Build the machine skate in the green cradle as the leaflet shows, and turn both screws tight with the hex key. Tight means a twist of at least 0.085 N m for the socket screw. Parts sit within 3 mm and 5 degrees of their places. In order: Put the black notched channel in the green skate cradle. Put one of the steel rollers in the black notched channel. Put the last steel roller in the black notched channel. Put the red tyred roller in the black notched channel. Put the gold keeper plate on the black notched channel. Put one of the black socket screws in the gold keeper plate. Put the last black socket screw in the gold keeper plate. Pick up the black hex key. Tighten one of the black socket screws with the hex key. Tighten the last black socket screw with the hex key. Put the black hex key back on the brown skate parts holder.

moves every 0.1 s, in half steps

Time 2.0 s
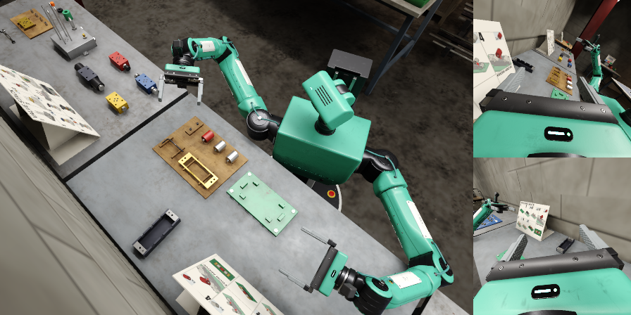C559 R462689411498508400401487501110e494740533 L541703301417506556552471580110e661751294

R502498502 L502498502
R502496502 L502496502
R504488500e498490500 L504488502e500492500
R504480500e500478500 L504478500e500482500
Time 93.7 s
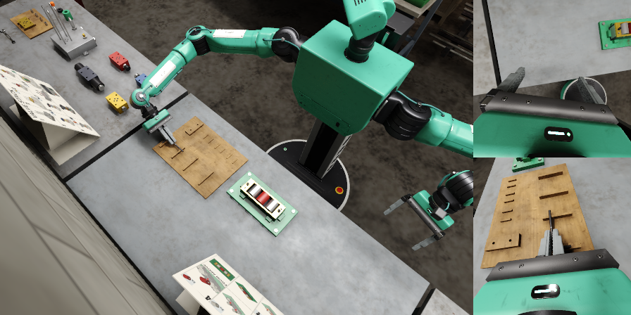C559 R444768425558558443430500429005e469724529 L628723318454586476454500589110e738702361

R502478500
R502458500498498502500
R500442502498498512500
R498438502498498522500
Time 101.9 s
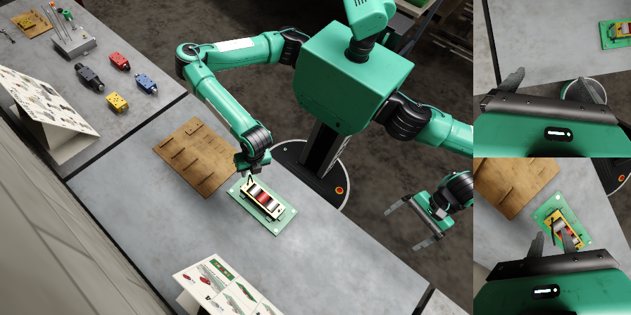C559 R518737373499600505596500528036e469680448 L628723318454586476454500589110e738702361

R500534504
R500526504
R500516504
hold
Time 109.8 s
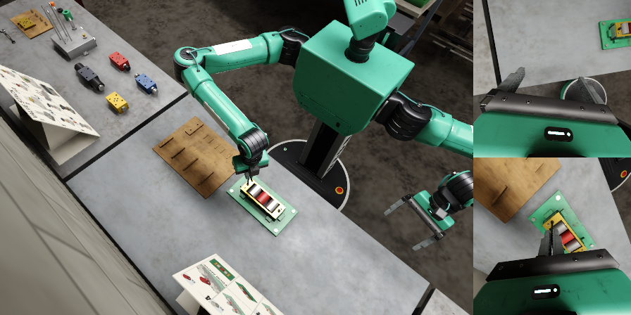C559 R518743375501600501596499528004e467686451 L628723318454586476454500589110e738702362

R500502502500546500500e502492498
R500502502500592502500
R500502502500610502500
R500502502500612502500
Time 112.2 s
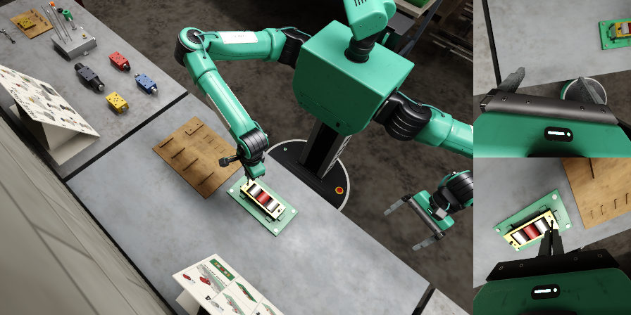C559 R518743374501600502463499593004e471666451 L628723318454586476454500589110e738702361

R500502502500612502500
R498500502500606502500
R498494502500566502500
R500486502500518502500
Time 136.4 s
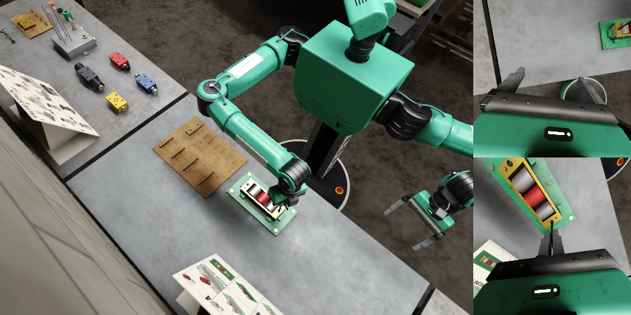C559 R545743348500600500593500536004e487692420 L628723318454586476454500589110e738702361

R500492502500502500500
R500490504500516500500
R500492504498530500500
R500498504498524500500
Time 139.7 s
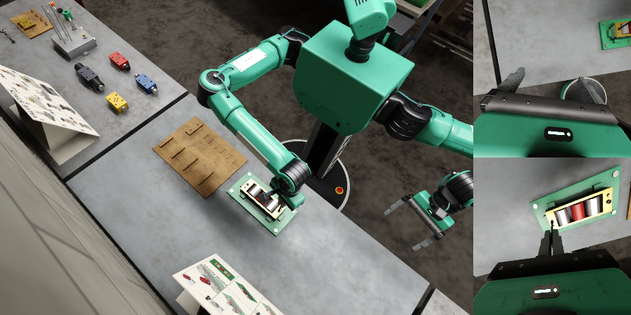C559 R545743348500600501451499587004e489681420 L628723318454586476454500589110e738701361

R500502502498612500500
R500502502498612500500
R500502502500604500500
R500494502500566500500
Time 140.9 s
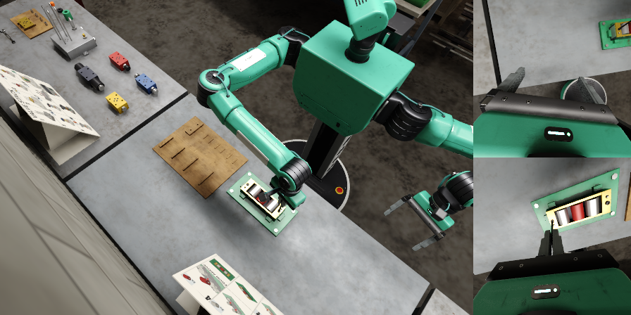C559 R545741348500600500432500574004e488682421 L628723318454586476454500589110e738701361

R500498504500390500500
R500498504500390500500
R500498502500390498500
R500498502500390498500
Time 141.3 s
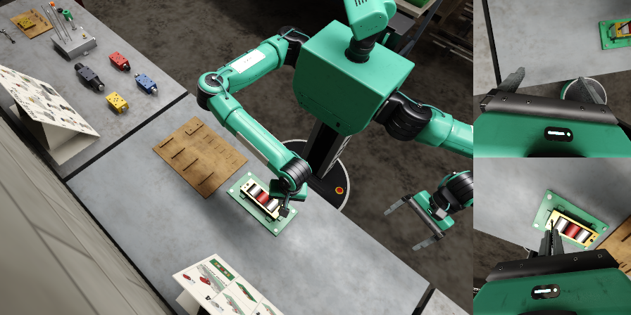C559 R545741348500600501400500501004e488684420 L628723318454586476454500589110e738701362

R500498504500388500500
R500498504498388500500
R500498504500390500500
R500500502500390500500
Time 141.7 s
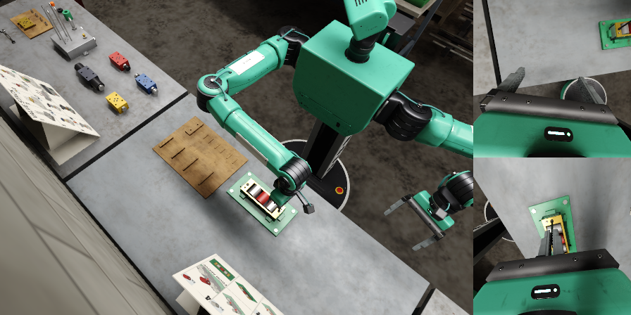C559 R545741348500600500431500428004e487687420 L628723318454586476454500589110e738701362

R502500502500390498500
R500498502500388498500
R500498504500390500500
R500498504500390500500
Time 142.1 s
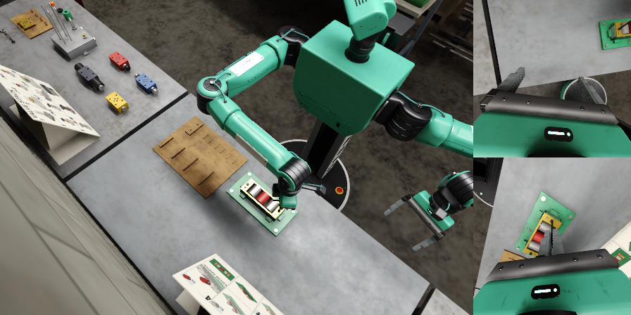C559 R545742348500600500506500400004e487689420 L628723318454586476454500589110e738701362

R500498504500388500500
R500498502500388500500
R500498502500390500500
R500498502500390500500
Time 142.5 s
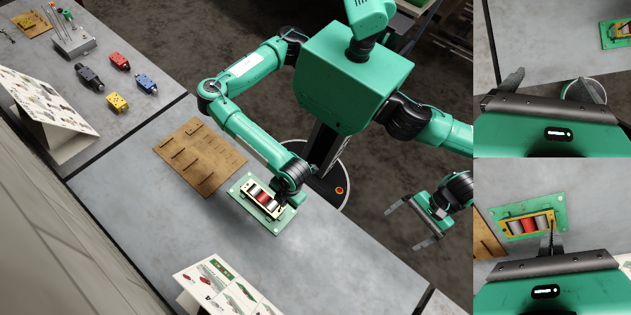C559 R545741348500600501577500436004e487690420 L628723318454586476454500589110e738701362

R500498504500388500500
R500498504500388500500
R500498504500398500500
R500500502500436500500
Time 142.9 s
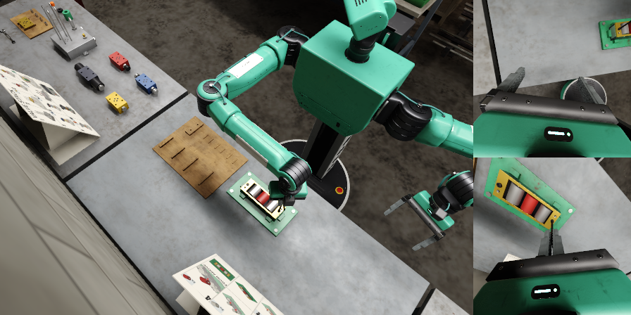C559 R545741348500600501599500511004e487691420 L628723318454586476454500589110e738701362

R500502502500476500500
R500506502
R500508504
R500506504
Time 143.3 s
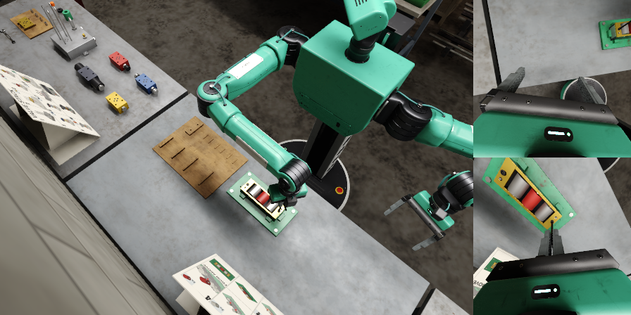C559 R545743348500600501598500521004e487692420 L628723318454586476454500589110e738701362

hold
hold
R500500502500544500500
R500500502500590500500
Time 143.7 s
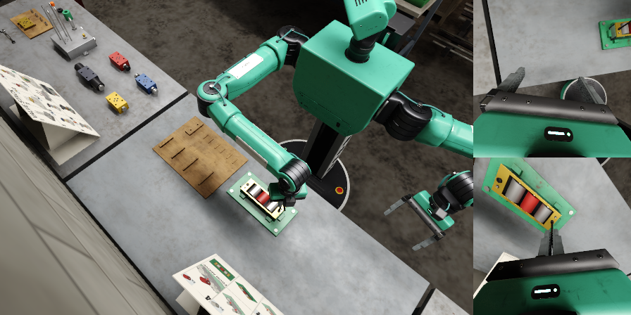C559 R545743348500600501600500500004e487692420 L628723318454586476454500589110e738701361

R500500502500610500500e500490502
R500500504498610500500
R500500504498612500500
R500500502500612500500
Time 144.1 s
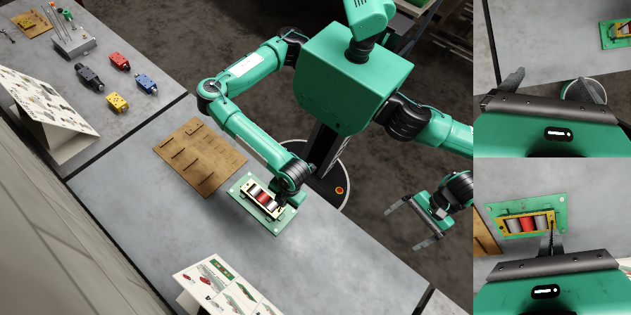C559 R545743348500600500568500427004e487690420 L628723318454586476454500589110e738702361

R500500502500612500500
R500500502500610500500
R500500502500610500500
R500500502500610500500
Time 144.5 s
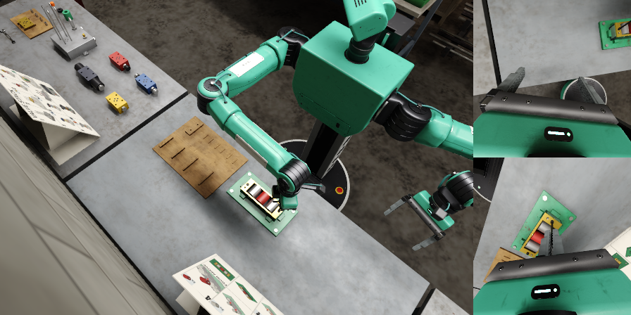C559 R545743348500600501493501400004e487689420 L628723318454586476454500589110e738702361

R500500504500612502500
R500500504498612502500
R500500504498610502500
R500500502500610500500
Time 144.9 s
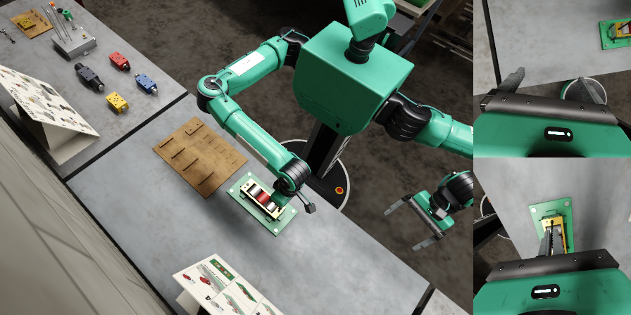C559 R545743348500600500422500437004e487687420 L628723318454586476454500589110e738702361

R500500502500612500500
R500500502500612500500
R500500502500610500500
R500500502500610500500
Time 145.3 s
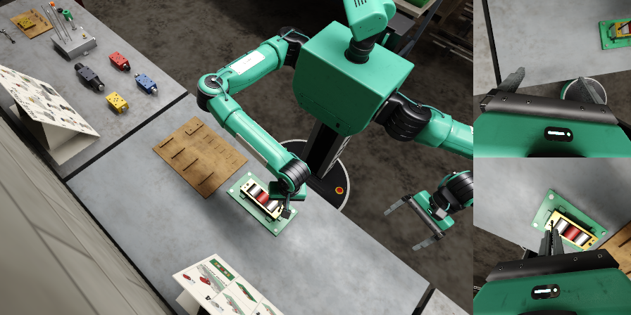C559 R545743348501600501401501514004e488686420 L628723318454586476454500589110e738702361

R500500502500612502500
R500500502500612502500
R500500502500610502500
R500500502498610502500
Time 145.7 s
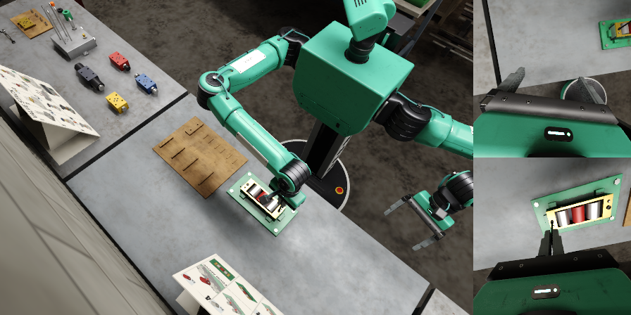C559 R545743348500600501442499582004e488684420 L628723318454586476454500589110e738702361

R500500502498612500500
R500500502498612500500
R500500502500610500500
R500498502500602500500
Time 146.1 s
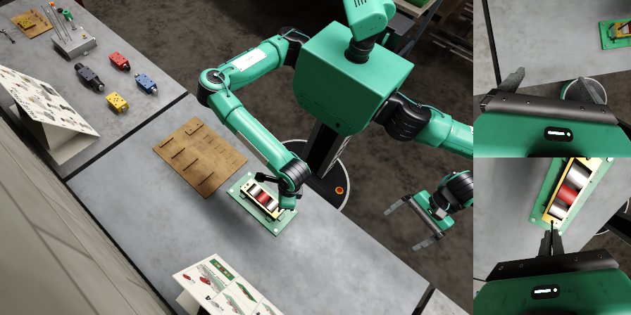C559 R545743348500600501520499598004e488681421 L628723318454586476454500589110e738702361

R500492502500566500500
R500484502500518500500
R500484502500458500500
R500494504498414500500
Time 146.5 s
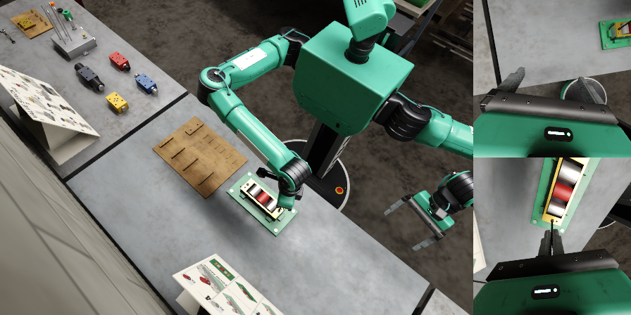C559 R545741348500600501517499599004e489679421 L628723318454586476454500589110e738702361

R500498504498394500500
R500498504500390500500
R500498502500390500500
R500498502500390500500
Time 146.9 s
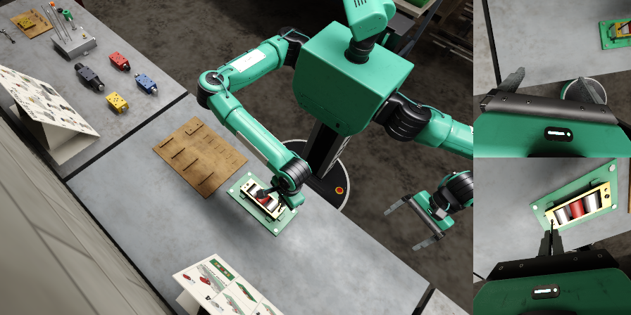C559 R545741348500600501440500580004e488683421 L628723318454586476454500589110e738702361

R500498504500390500500
R500498504498388500500
R500498502498388500500
R500498502500390500500
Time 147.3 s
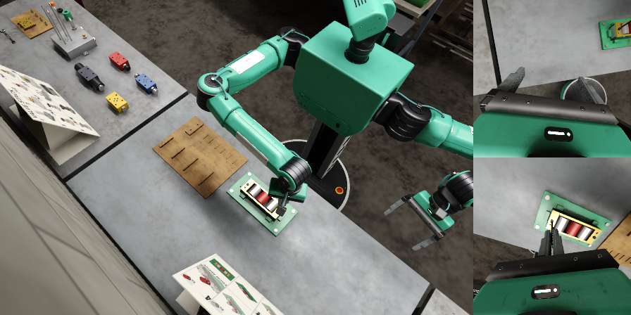C559 R545741348500600500401500511004e488685421 L628723318454586476454500589110e738702361

R502500504500390500500
R500500504500388498500
R500498502500390500500
R500496502500390500500
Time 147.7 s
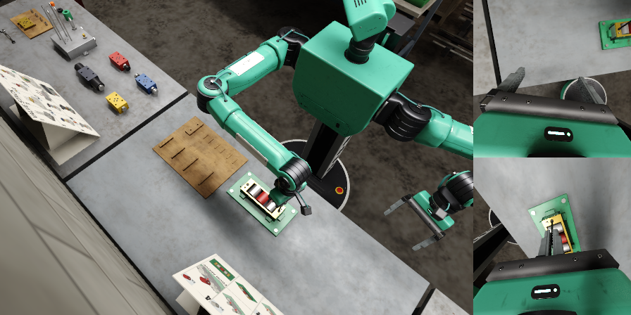C559 R545741348500600500424500435004e488688420 L628723318454586476454500589110e738702361

R500498504500390500500
R500498504500390498500
R500498504500388500500
R500498502500388500500
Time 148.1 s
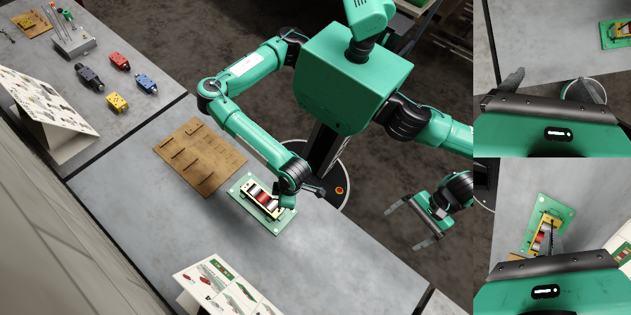C559 R545741348500600500496500400004e487689420 L628723318454586476454500589110e738702361

R500498502500388500500e502498498
R500498502500390500500
R500498502500390500500
R500498504500388498500
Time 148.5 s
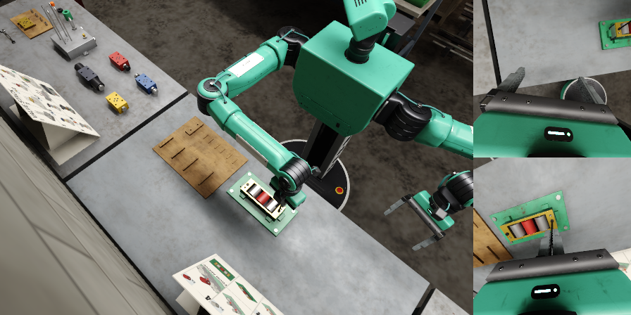C559 R545741348500600500570500429004e487690420 L628723318454586476454500589110e738702361

R500498504500390498500
R500498504500390500500
R500500502500390500500
R500498502500396500500
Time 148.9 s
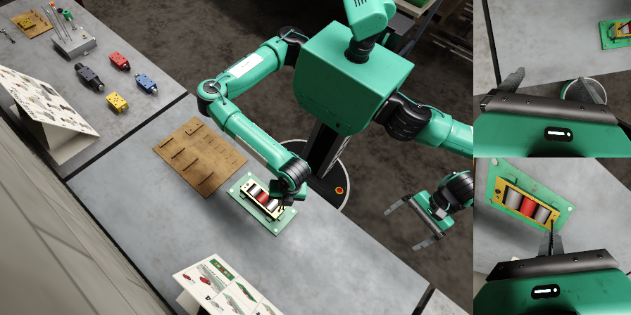C559 R545741348500600501600500502004e487691420 L628723318454586476454500589110e738702361

R500500504500434500500
R502502504
R500508504
R500510502498500500500
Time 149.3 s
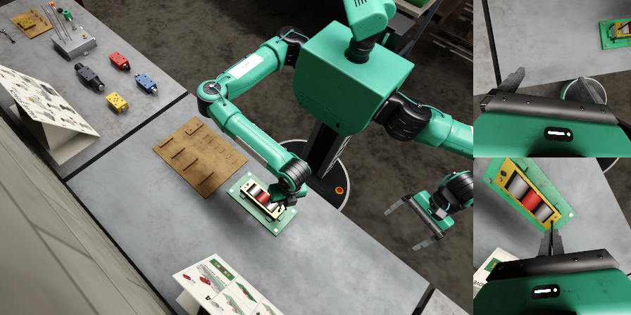C559 R545743348500600501598500521004e487692420 L628723318454586476454500589110e738702361

hold
R500502504
hold
hold
R500500502502544500500
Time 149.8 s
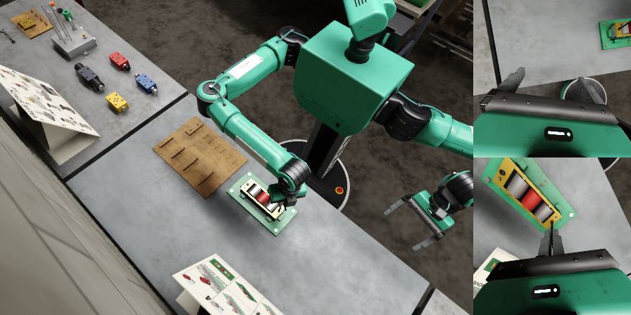C559 R545743348500600500598500521004e487693420 L628723318454586476454500589110e738702361

R500500502502590500500
R500500504500610500500
R500500504498612500500
R500500504500612500500
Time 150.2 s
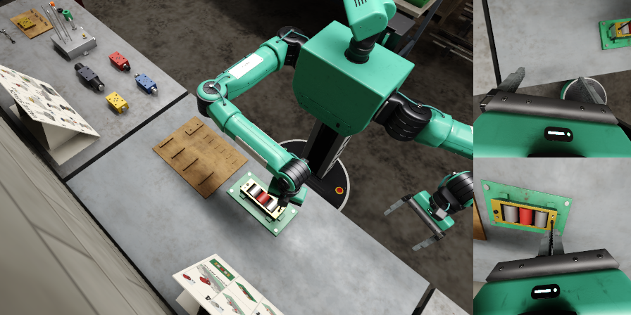C559 R545743348500600500587500451004e487692420 L628723318454586476454500589110e738702361

R500500502500612500500
R500500502500610500500
R500500504500610500500
R500500504500610500500
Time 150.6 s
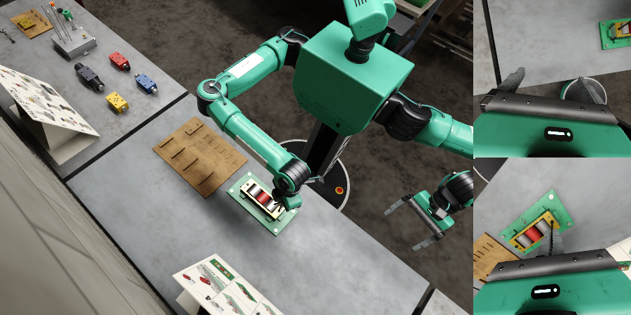C559 R545743348500600500524500403004e487691420 L628723318454586476454500589110e738702361

R500500502500612500500
R500500502500612502500
R500500502500610502500
R500500504500610500500
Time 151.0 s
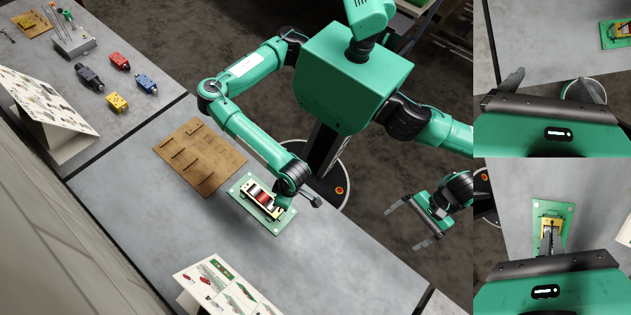C559 R545743348500600501445500417004e488690420 L628723318454586476454500589110e738702361

R500500504500610500500
R500500504500610500500
R500500502500612500500
R500498502500612502500
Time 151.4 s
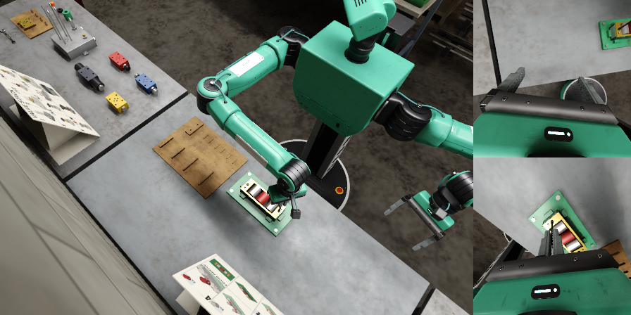C559 R545743348501600501401501483004e487689420 L628723318454586476454500589110e738702361

R500498502500612502500
R500498504500610500500
R500498504498610500500
R500498504500610502500
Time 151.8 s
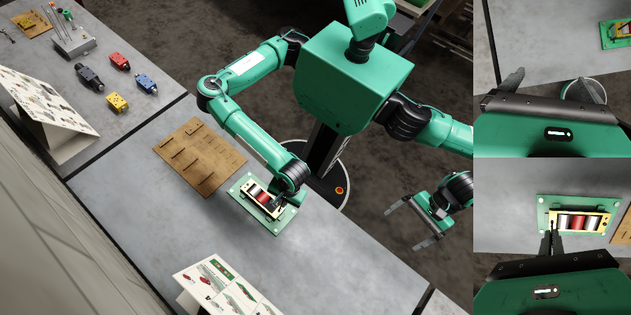C559 R545743348501600500420500561004e487687420 L628723318454586476454500589110e738702361

R500498502500610502500
R500498502500610500500
R500498502500610500500
R500498502500610500500e504484498
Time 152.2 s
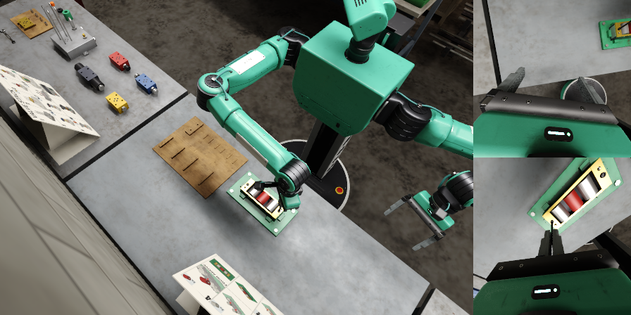C559 R545743348500600501490499599004e488685420 L628723318454586476454500589110e738702361

R500498502500604502500
R500490502500566502500
R500484504500518500500
R500486504498458500500
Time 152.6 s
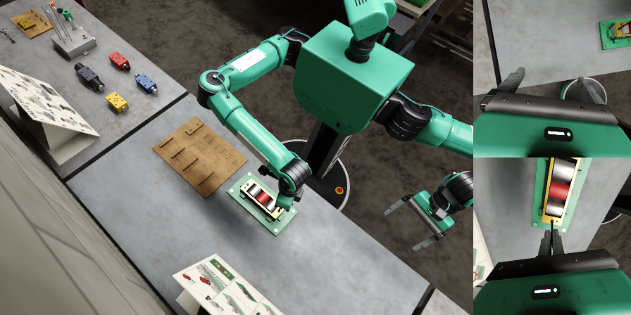C559 R545742348500600501537499593004e488682420 L628723318454586476454500589110e738701361

R500494504498414500500
R500498502500394500500
R500498502500390500500
R500498502500390500500
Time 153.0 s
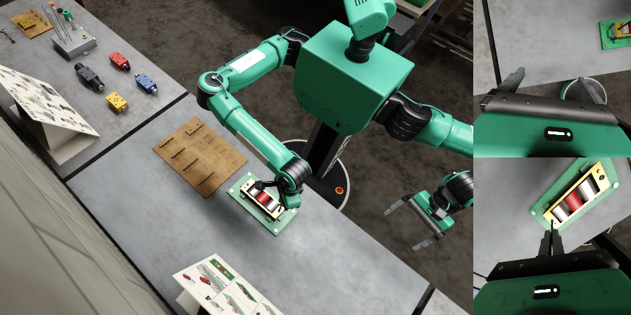C559 R545741348500600500467500594004e488684420 L628723318454586476454500589110e738701361

R500498504500390500500
R500498504500390500500
R500498504500388500500
R500498502500390498500
